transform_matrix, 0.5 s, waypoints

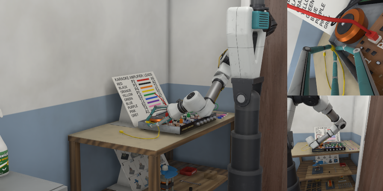R 564 -139 882, 88 1 -48, -48 0 -88, 12, tips 0 -21 200, 7 4 200, -6 3 200. Base. Camera -606 1649 1345, 55 -82 -15, -83 -56 0
matrix: 0.012 -0.479 0.878 0.564 -1.000 -0.005 0.012 -0.139 -0.001 -0.878 -0.479 0.882; gripper: 0.012; thumb: 0.000 -0.021 0.200; index: 0.007 0.004 0.200; middle: -0.006 0.003 0.200
base: 0.000 0.000 0.000

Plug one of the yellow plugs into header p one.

matrix: 0.012 -0.480 0.877 0.566 -1.000 -0.004 0.012 -0.140 -0.002 -0.877 -0.480 0.890; gripper: 0.000; thumb: 0.000 -0.010 0.196; index: -0.005 -0.003 0.194; middle: 0.006 -0.003 0.194
